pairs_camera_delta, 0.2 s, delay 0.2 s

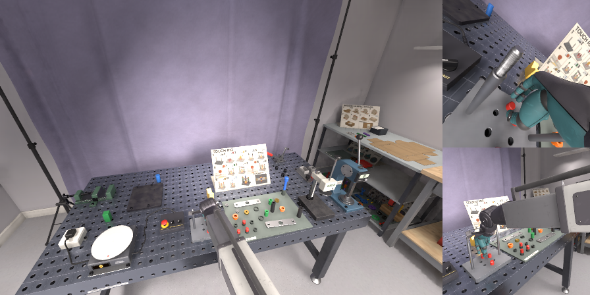R -86 394 1011, -1 88 48, -10 -48 87, 26, tips 15 27 122, 24 68 123, 6 68 123, -9 29 72, -18 31 64. Base. Camera 1720, 0 -88 -47

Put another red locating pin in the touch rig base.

position x=+35 y=-58 z=+18 rotation rx=+0.5 ry=-8.7 rz=-9.1 grip=+1 thumb thumb_x=+0 thumb_y=-1 thumb_z=+0 index index_x=+0 index_y=+0 index_z=+0 middle middle_x=+0 middle_y=+0 middle_z=+0 ring ring_x=+0 ring_y=+2 ring_z=+5 little little_x=+0 little_y=+1 little_z=+3
